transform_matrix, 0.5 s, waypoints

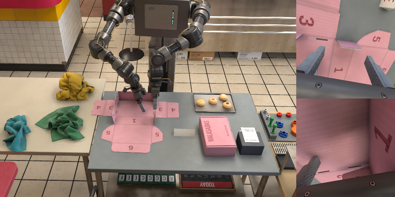R 506 -61 796, -1 36 -93, -100 -8 -2, 110. L 615 21 894, 26 2 -97, 96 8 26, 82. Camera 2071 164 2092, -78 -10 -62, -13 99 0
right matrix: 0.082 -0.997 -0.008 0.506 -0.928 -0.079 0.363 -0.061 -0.362 -0.022 -0.932 0.796; gripper: 0.110
left matrix: -0.079 0.962 0.261 0.615 0.997 0.077 0.020 0.021 0.000 0.261 -0.965 0.894; gripper: 0.082

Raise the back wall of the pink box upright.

right matrix: 0.073 -0.997 -0.030 0.507 -0.930 -0.079 0.358 -0.061 -0.359 0.002 -0.933 0.783
left matrix: -0.080 0.959 0.273 0.641 0.997 0.077 0.019 0.023 -0.002 0.274 -0.962 0.887
